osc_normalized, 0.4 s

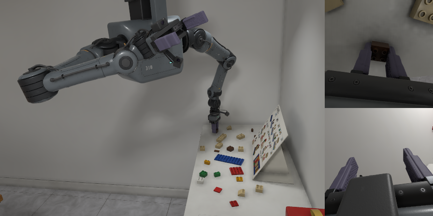R 583 -264 808, 97 -3 23, 6 -93 -36, 94. L -143 575 18, 0 0 -100, 35 -94 0, 31. Base. Camera 1076 -701 848, -78 53 -34, 59 80 -10

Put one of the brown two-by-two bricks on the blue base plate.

[0.000, 0.000, 0.000, 0.000, 0.000, 0.000, -1.00, 0.227, -0.195, 0.191, 0.000, 0.000, 0.000, 0.99, 0.000, 0.000, 0.000]
